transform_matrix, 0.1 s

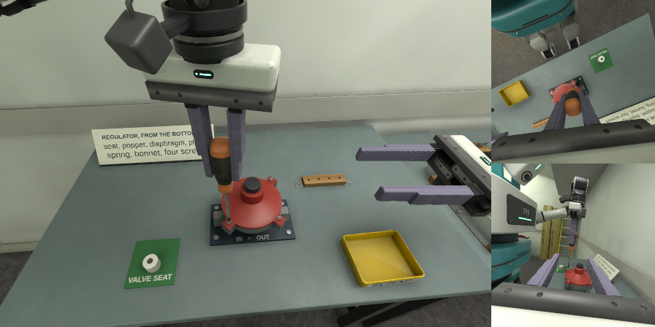R 374 -201 240, 0 100 0, 100 0 0, 70. L 369 32 254, 0 0 -100, 20 98 0, 29. Base. Head 0 46. Camera 151 0 489, 70 0 -72, 0 -100 0
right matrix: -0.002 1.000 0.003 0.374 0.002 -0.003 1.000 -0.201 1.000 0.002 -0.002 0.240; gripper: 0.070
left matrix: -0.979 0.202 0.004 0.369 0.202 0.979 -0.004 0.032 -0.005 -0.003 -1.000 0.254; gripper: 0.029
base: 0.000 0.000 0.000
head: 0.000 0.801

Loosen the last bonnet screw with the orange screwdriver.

right matrix: -0.002 1.000 0.004 0.374 0.000 -0.004 1.000 -0.201 1.000 0.002 0.000 0.240
left matrix: -0.877 0.480 0.002 0.369 0.480 0.877 -0.005 0.032 -0.005 -0.003 -1.000 0.250; gripper: 0.000
head: -0.003 0.800
